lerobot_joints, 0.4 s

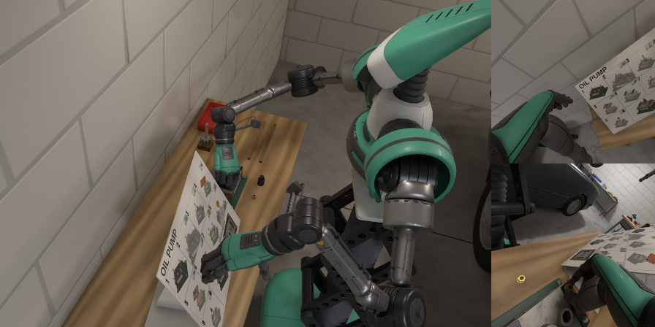R joints 55 33 -67 86 94 -72 -66, 425 -34 87, 0 1 -100, -32 95 1, 3, tips 15 33 124, 16 58 124, 6 44 65, -9 41 58, -21 40 53. L joints 2 57 41 118 66 -101 4, 373 466 342, 0 0 -100, -100 0 0, 96, tips 15 12 123, 21 -106 124, 4 -106 125, -13 -107 122, -28 -104 102. Torso joints 370. Base. Camera 390 1023 1132, 0 -74 -67, -99 -9 11
{"right_j1.pos": 55.3, "right_j2.pos": 32.7, "right_j3.pos": -67.4, "right_j4.pos": 86.5, "right_j5.pos": 94.1, "right_j6.pos": -72.1, "right_j7.pos": -66.3, "right_grip.pos": 3, "right_thumb_x.pos": 15.3, "right_thumb_y.pos": 32.9, "right_thumb_z.pos": 124.0, "right_index_x.pos": 15.9, "right_index_y.pos": 58.0, "right_index_z.pos": 124.3, "right_middle_x.pos": 6.5, "right_middle_y.pos": 44.0, "right_middle_z.pos": 65.3, "right_ring_x.pos": -9.4, "right_ring_y.pos": 40.7, "right_ring_z.pos": 58.0, "right_little_x.pos": -21.3, "right_little_y.pos": 39.8, "right_little_z.pos": 52.8, "left_j1.pos": 1.6, "left_j2.pos": 56.5, "left_j3.pos": 41.1, "left_j4.pos": 117.7, "left_j5.pos": 66.1, "left_j6.pos": -101.2, "left_j7.pos": 3.9, "left_grip.pos": 100, "left_thumb_x.pos": 15.0, "left_thumb_y.pos": 12.0, "left_thumb_z.pos": 123.1, "left_index_x.pos": 21.1, "left_index_y.pos": -105.6, "left_index_z.pos": 124.2, "left_middle_x.pos": 4.0, "left_middle_y.pos": -106.2, "left_middle_z.pos": 125.3, "left_ring_x.pos": -12.6, "left_ring_y.pos": -106.9, "left_ring_z.pos": 121.5, "left_little_x.pos": -28.1, "left_little_y.pos": -104.4, "left_little_z.pos": 102.2, "t1.pos": 370.2, "forward.pos": 0.0, "left.pos": 0.0, "turn_left.pos": 0.0}

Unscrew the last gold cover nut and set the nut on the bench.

{"right_j1.pos": 51.6, "right_j2.pos": 39.1, "right_j3.pos": -67.1, "right_j4.pos": 97.7, "right_j5.pos": 81.9, "right_j6.pos": -59.4, "right_j7.pos": -38.5, "right_grip.pos": 4, "right_thumb_x.pos": 15.4, "right_thumb_y.pos": 32.3, "right_thumb_z.pos": 124.0, "right_index_x.pos": 16.0, "right_index_y.pos": 58.7, "right_index_z.pos": 124.2, "right_middle_x.pos": 6.4, "right_middle_y.pos": 44.3, "right_middle_z.pos": 65.6, "right_ring_x.pos": -9.5, "right_ring_y.pos": 41.1, "right_ring_z.pos": 57.9, "right_little_x.pos": -21.3, "right_little_y.pos": 39.8, "right_little_z.pos": 53.4, "left_j1.pos": 1.6, "left_j2.pos": 56.5, "left_j3.pos": 41.2, "left_j4.pos": 117.8, "left_j5.pos": 66.1, "left_j6.pos": -101.3, "left_j7.pos": 3.9, "left_grip.pos": 100, "left_thumb_x.pos": 15.0, "left_thumb_y.pos": 12.0, "left_thumb_z.pos": 123.1, "left_index_x.pos": 21.1, "left_index_y.pos": -105.6, "left_index_z.pos": 124.2, "left_middle_x.pos": 4.0, "left_middle_y.pos": -106.2, "left_middle_z.pos": 125.3, "left_ring_x.pos": -12.6, "left_ring_y.pos": -106.9, "left_ring_z.pos": 121.5, "left_little_x.pos": -28.2, "left_little_y.pos": -104.4, "left_little_z.pos": 102.2, "t1.pos": 370.2, "forward.pos": 0.0, "left.pos": 0.0, "turn_left.pos": 0.0}
